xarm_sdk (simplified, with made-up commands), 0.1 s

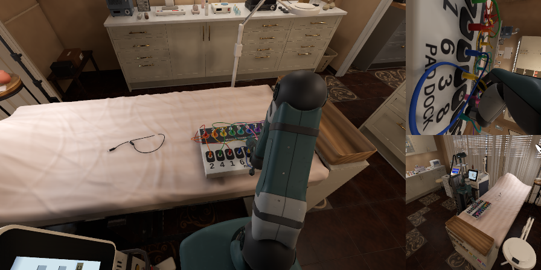R 493 -242 76, 25 -72 -64, 95 32 0, 0, tips 16 34 107, 19 54 110, 7 44 65. Base. Head -12 49. Camera 16 156 798, 64 -14 -75, -21 -98 0
arm.set_servo_cartesian([493.3, -242.2, 76.1, 179.6, 50.1, 108.6])
arm.set_gripper_position(4)
arm.move_thumb(16.3, 33.7, 107.1)
arm.move_index(18.7, 54.3, 109.9)
arm.move_middle(6.7, 44.0, 64.9)
base.move(0.0, 0.0, 0.0)
head.move(-12.3, 48.9)

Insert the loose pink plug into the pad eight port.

arm.set_servo_cartesian([492.5, -241.2, 70.3, 179.6, 49.9, 108.5])
arm.set_gripper_position(5)
arm.move_thumb(20.4, 57.5, 91.2)
arm.move_index(24.5, 29.2, 88.9)
arm.move_middle(6.6, 45.0, 63.3)
base.move(0.1, 0.0, 0.0)
